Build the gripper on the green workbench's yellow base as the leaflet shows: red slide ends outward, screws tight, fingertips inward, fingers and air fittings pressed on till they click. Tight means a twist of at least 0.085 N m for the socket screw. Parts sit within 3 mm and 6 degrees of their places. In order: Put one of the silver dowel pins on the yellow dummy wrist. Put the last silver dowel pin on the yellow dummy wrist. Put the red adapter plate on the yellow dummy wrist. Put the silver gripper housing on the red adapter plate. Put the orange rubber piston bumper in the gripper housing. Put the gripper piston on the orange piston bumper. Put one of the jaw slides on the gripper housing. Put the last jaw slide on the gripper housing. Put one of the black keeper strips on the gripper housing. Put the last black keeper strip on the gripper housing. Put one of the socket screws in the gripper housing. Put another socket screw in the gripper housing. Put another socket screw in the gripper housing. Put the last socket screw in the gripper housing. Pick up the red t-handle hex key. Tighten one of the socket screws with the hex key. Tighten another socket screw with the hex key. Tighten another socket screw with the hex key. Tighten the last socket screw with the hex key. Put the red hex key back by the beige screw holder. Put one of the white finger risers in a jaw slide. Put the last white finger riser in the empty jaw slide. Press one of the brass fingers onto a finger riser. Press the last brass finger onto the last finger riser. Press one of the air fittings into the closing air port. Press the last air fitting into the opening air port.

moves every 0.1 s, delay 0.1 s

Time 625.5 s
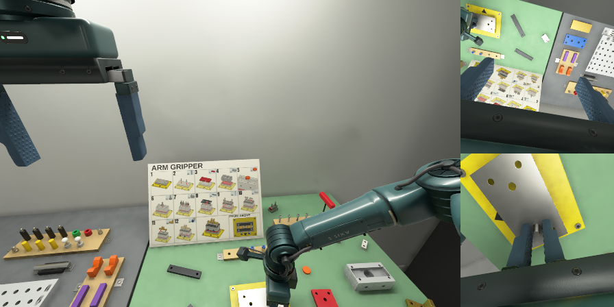C527 R529642314501600500515499599016e591547307 L459527294500600500401500488110e397507270 E494526

R498470506500503500503
R492473522500506500500
R486487538500508500500
R482497548500509500500
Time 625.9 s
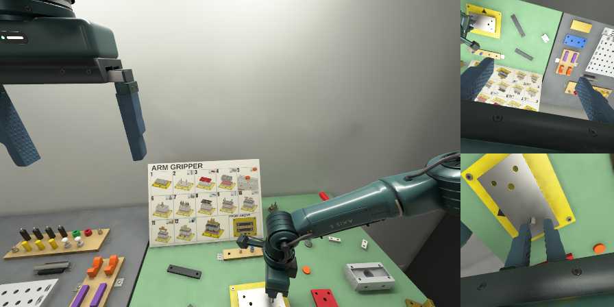C527 R529634316501600501517499598019e592543306 L459527294500600500401500488110e397507270 E494526

R481503549500509501504e474507511
R482509547500509501500e471511511
R483514544501509501500e470514510
R486517536501508500500
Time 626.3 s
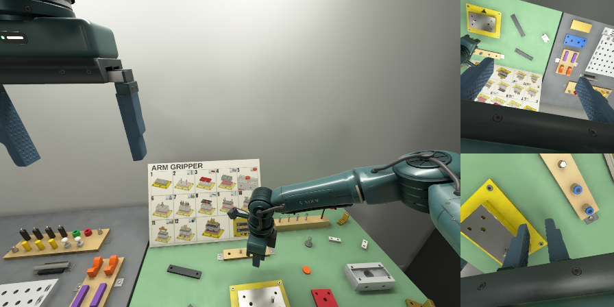C527 R521633335500600500530500595023e581546311 L459527294500600500401500488110e397507270 E494526

R490515527501506500500
R495510514
R498504505
hold
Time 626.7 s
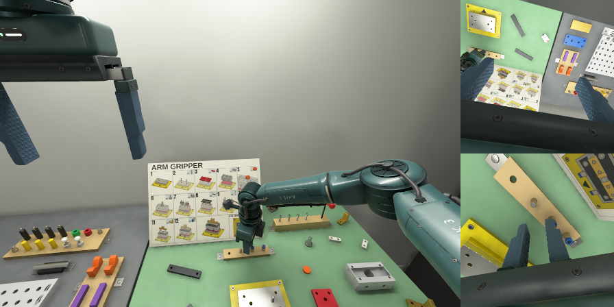C527 R516639349500600500540500592023e572551313 L459527294500600500401500488110e397507270 E494526

hold
R493505503
R486509506
R485513505
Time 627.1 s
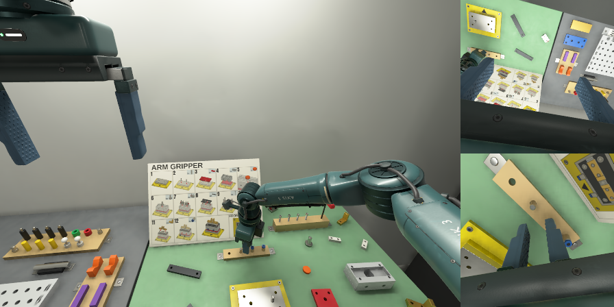C527 R515640350500600501540499592023e570552313 L459527294500600500401500488110e397507270 E494526

R490513504
R495512502
R498509501
R500505500
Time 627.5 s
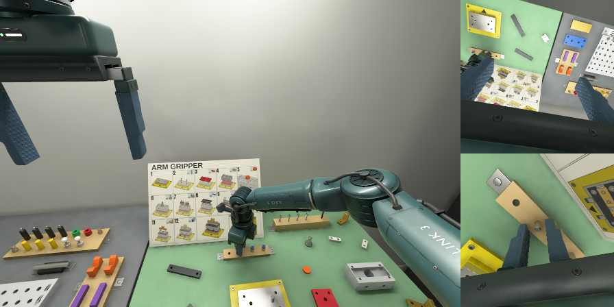C527 R510644352500600500540500592023e565556313 L459527294500600500401500488110e397507270 E494526

R500502500
hold
R500500500500500500477
hold
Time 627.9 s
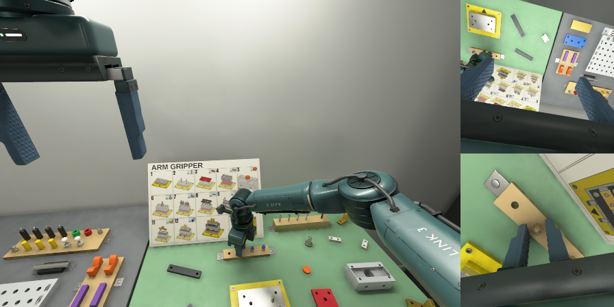C527 R510646352500600501540499592023e564557313 L459527294500600500401500488110e397507270 E494526

R500500500
hold
hold
hold
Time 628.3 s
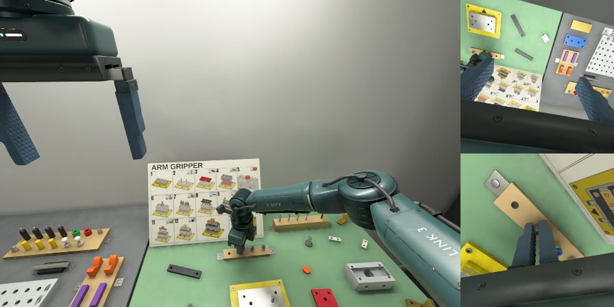C527 R510646352500600501540499592007e564557313 L459527294500600500401500488110e397507270 E494526

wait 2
R500483499500497500500
R501465497500493500500
R502456488500489500500
R503460475500486500500
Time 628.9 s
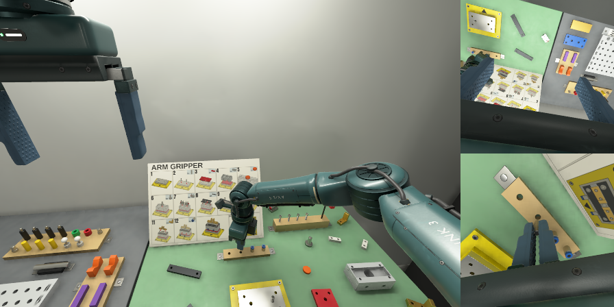C527 R510639351500600501535499594007e567553313 L459527294500600500401500488110e397507270 E494526

R505473461499484500500
R506488451499483500500
R507500446499484500500
R506504445499484500500e512491496
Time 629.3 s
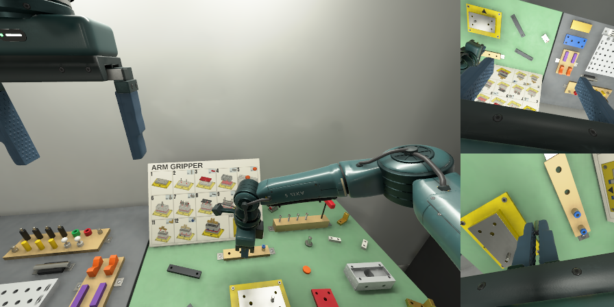C527 R512628334499600501511499599007e576543312 L459527294500600500401500488110e397507270 E494526

R505508449499485500500e509495497
R505511457500487499500
R504515472499492499500
R501516486499496500500
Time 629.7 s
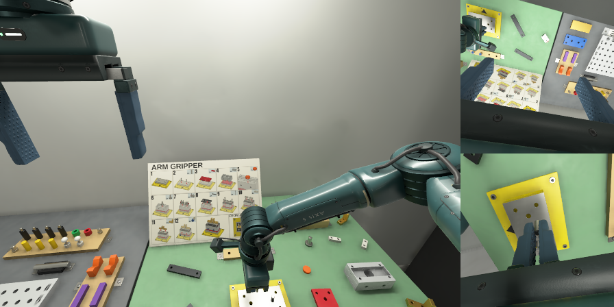C527 R515631314500600501491499600007e581541311 L459526294500600500401500488110e397507270 E494526

R500511495
hold
R500500500
hold
hold
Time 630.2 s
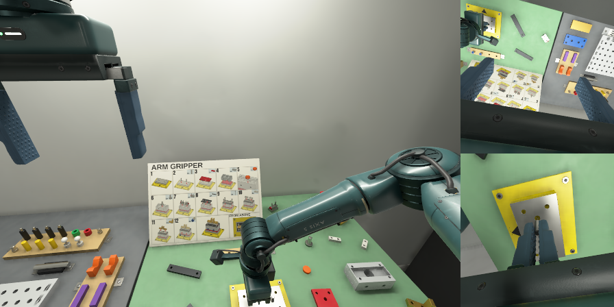C527 R515635312500600500489500599007e580544311 L459526294500600500401500488110e397507270 E494526

R500504500
R500507500
R500508500
R500506501
R500506500
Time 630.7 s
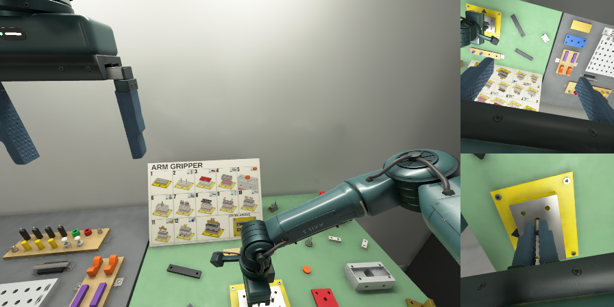C527 R515637312500600500489500599007e580545311 L459526294500600500401500488110e397507270 E494526

R500505500
R500506500
R500506500
R500506500
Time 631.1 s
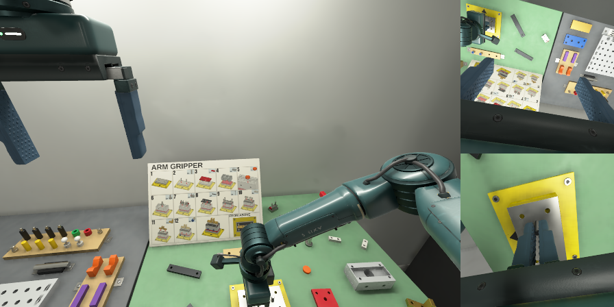C527 R515639312500600500489500599007e579547311 L459526294500600500401500488110e397507270 E494526

R500505500
R500504500
hold
hold
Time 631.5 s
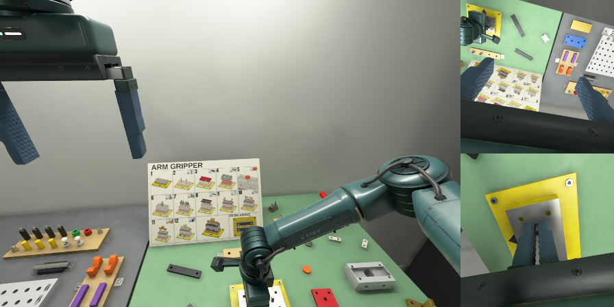C527 R515641312500600500489500599007e579548311 L459526294500600500401500488110e397507270 E494526

hold
R500501500
R500500500500500500514
R500500500500500500509
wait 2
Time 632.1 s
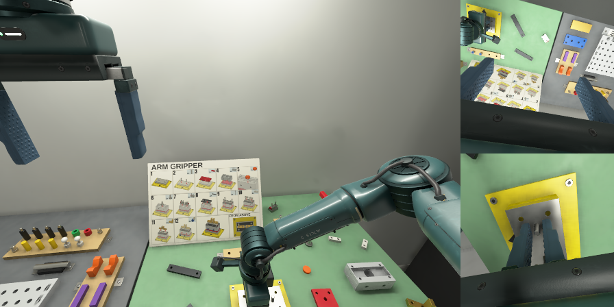C527 R515641312500600500489500599016e579548311 L459526294500600500401500488110e397507270 E494526

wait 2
R508487501500493500500
R518475501500485500514
R533475503501474500500e532476487
R546485503500465499524
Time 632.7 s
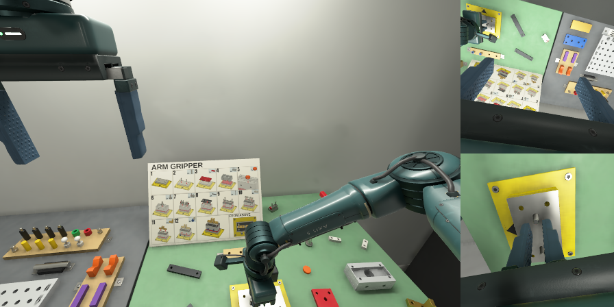C527 R517638312500600501482499598016e583544310 L459526294500600500401500488110e397507270 E494526

R553492504500460499500e549495474
R553497503499459500519e553504468
R553503503499459500500e549511465
R553510504500459499518e542513465
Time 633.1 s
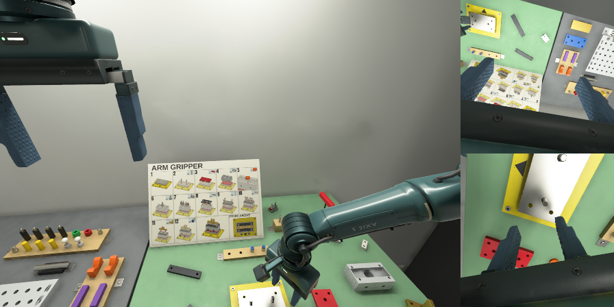C527 R538632314499600501432499573052e603541300 L459527294500600500401500488110e397507270 E494526

R550518503500459499500e535520466
R546524503500460499511e526518469
R539524503500465499500e518514477
R530521502500473500500e512511483
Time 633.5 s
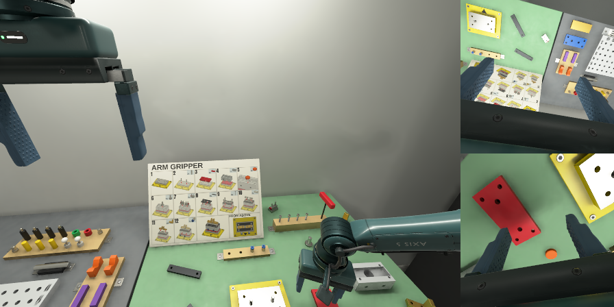C527 R560639315500600501403499523076e618548286 L459527294500600500401500488110e397507270 E494526

R516513501500485500500e506507491
R506505501500494500500e502503497
Re500500500
hold
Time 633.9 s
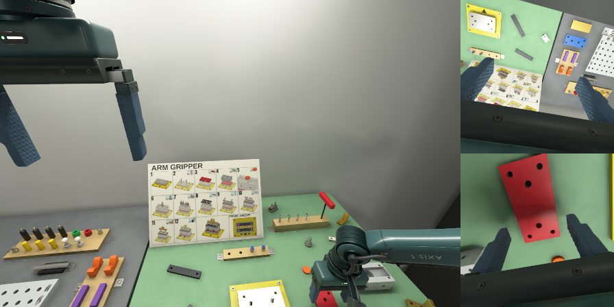C527 R568645316499600501400499497076e621551281 L459527294500600500401500488110e397507270 E494526

R499499500
hold
hold
R499499500
hold
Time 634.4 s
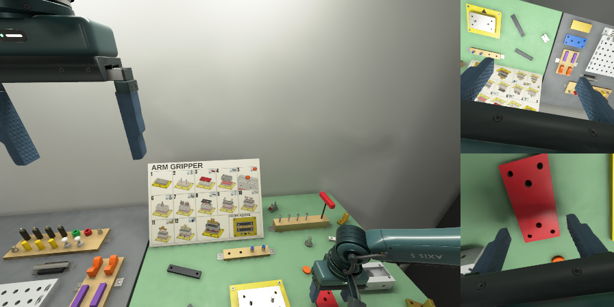C527 R568644316500600501400500497076e621551281 L459527294500600500401500488110e397507270 E494526

hold
hold
R500506490
R500512481
R500515482
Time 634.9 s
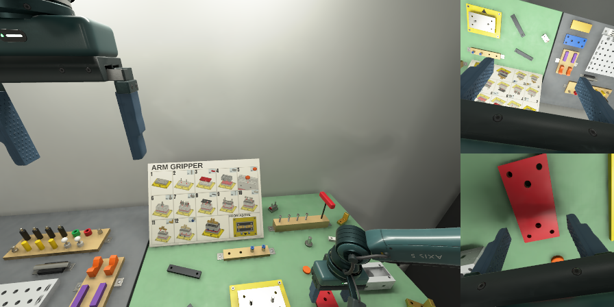C527 R567644316500600501400500497076e622551281 L459527294500600500401500488110e397507270 E494526

R500513491
R500509497
hold
hold
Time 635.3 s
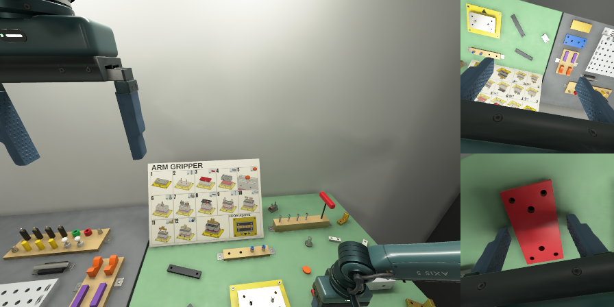C527 R567650310500600501400500497076e622553280 L459527294500600500401500488110e397507270 E494526

R500500500500500500460
R500500500500500500460
R500500500500500500460
R500500500500500500460
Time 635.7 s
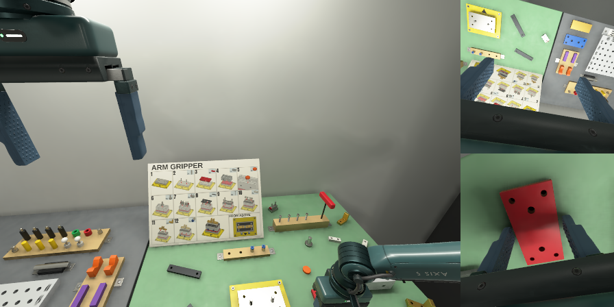C527 R567650310500600501400500497061e622554280 L459527294500600500401500488110e397507270 E494526

R500500500500500500490
R500500500500500500490
R500500500500500500490
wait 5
R492484501500511500500
R483468501500523500500
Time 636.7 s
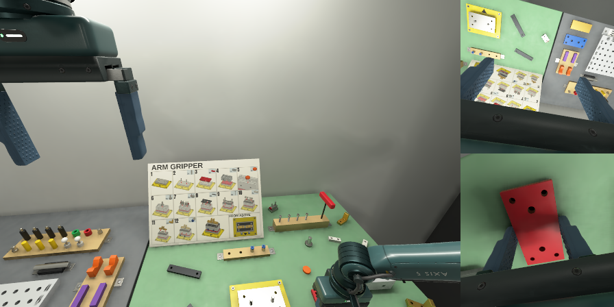C527 R567650310500600501400500497055e622554280 L459527294500600500401500488110e397507270 E494526

R472460502500533500500
R466463502500539500500
R458471504500543500500
R454481504500544500500e471496534
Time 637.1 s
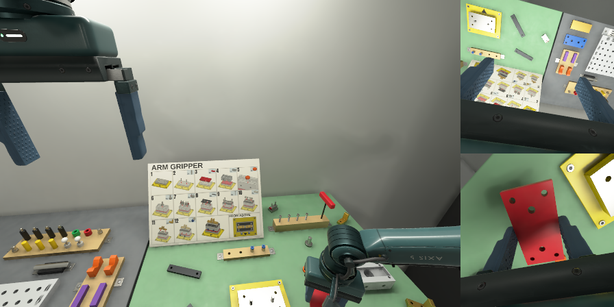C527 R557636311500600501408499540055e620551283 L459527294500600500401500488110e397507270 E494526

R450490503500544500500
R448496503500544500500
R449500503500543501500
R453501503501539500500
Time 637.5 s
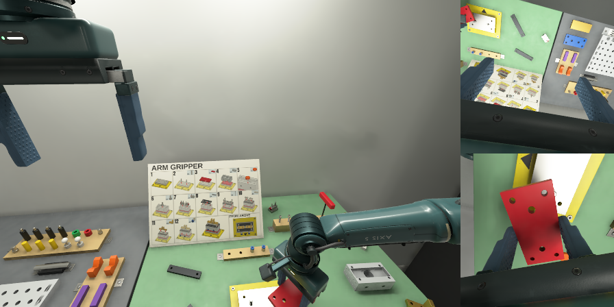C527 R537631312501600500450500586055e605552298 L459527294500600500401500488110e397507270 E494526

R467506502501527500500
R481511501500514501500
R493509501500505501500
hold
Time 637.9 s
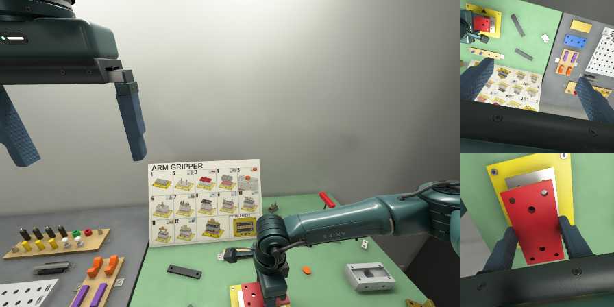C527 R522634313501600500488500599055e593557305 L459527294500600500401500488110e397507270 E494526

R500500500
hold
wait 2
R501500500
R502500500
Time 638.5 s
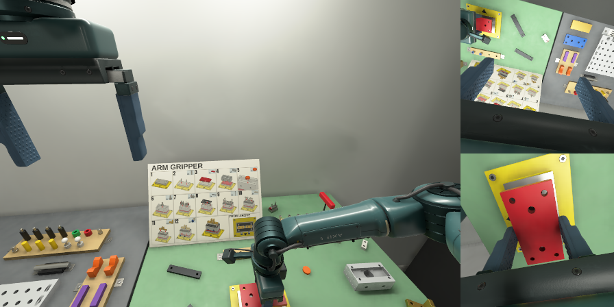C527 R522635313500600501489500599055e592557306 L459527294500600500401500488110e397507270 E494526

hold
hold
hold
R500503500
R499507500500500501500
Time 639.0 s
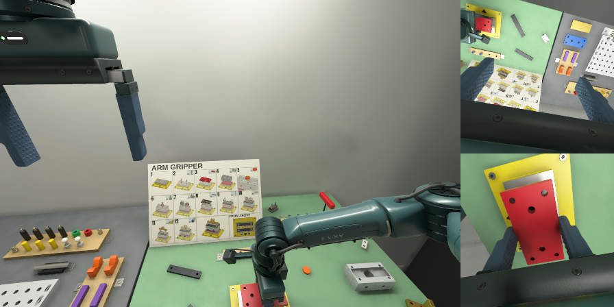C527 R522635313500600501489499599055e592557305 L459527294500600500401500488110e397507270 E494526

R499507500
R500505500
R500505500
R500506500
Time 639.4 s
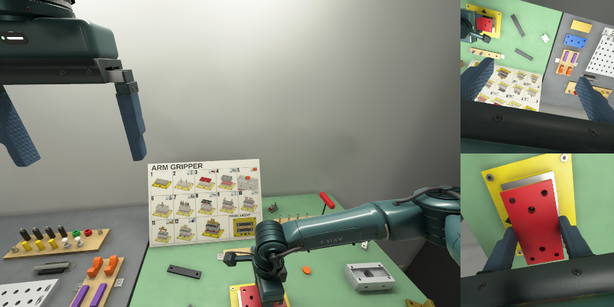C527 R522638313500600501489499599055e592559305 L459527294500600500401500488110e397507270 E494526

R500507500
R500508500
R500509500
R500509500
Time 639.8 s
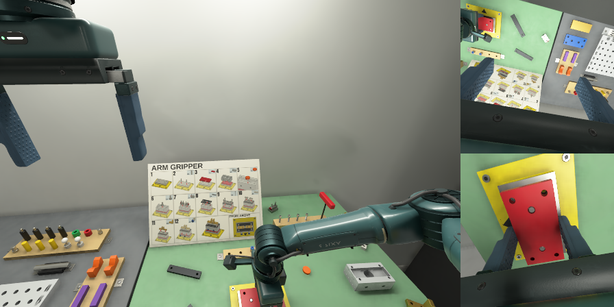C527 R522641313500600501489499599055e592561305 L459527294500600500401500488110e397507270 E494526

hold
hold
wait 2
R500501500500500500514
R500500500500500500511
